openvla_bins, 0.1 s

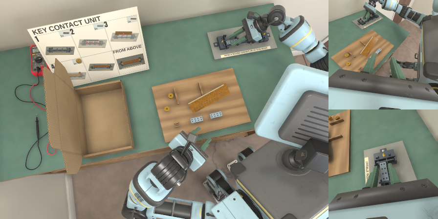R 329 -333 1128, -70 32 64, -20 -95 25, 27. L 127 89 785, 56 -38 73, 69 70 -17, 40. Base. Camera 1049, 1 -24 -97

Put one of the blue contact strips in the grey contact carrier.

128 128 128 128 128 128 74 128 128 128 128 128 128 92 128 128 128
